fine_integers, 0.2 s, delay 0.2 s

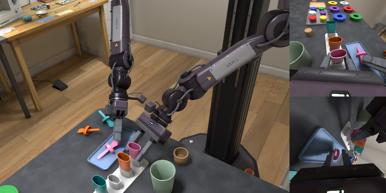R 538 -131 39, 62 48 -62, 25 62 74, 27. L 558 -28 54, 78 -16 -60, -19 -98 0, 41. Camera 920 367 660, -59 -55 -59, -65 75 -5
53816,-13125,3914,6817,23388,9603,2653,55770,-2814,5439,27243,-2647,13521,4100

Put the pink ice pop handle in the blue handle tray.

50476,-15788,9096,6855,23394,9602,4907,55758,-2925,5440,27250,-2647,13524,6600
